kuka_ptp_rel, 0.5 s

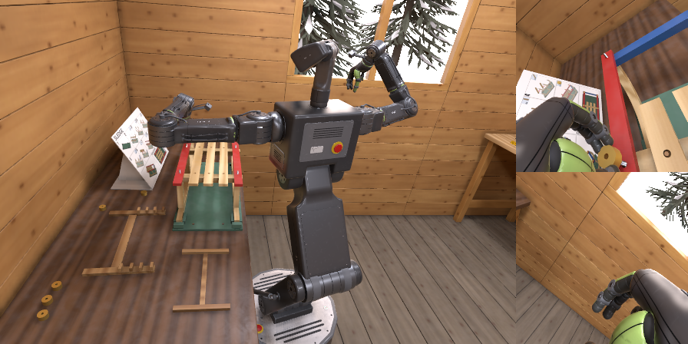R joints 84 77 -29 114 84 -115 38, 360 -402 479, 0 0 -100, 98 -18 0, 34, tips 15 22 125, 24 71 126, 6 72 126, -10 40 66, -22 39 60. L joints 88 88 -86 115 72 -58 31, 446 407 248, 1 0 -100, -100 1 -1, 19, tips 16 -27 125, 23 -62 125, 7 -61 126, -10 -43 56, -22 -42 51. Torso joints 457. Base. Camera -917 617 831, 80 -35 -48, -36 -93 7

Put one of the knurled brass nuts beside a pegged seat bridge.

R: GRIP(34.6)
L: PTP_REL {A1 -1.49, A2 -0.08, A3 -0.94, A4 1.27, A5 -3.42, A6 1.01, A7 2.01}
L: GRIP(3.8)
L: SET_index({index_x 0.2, index_y -1.0, index_z 0.9})
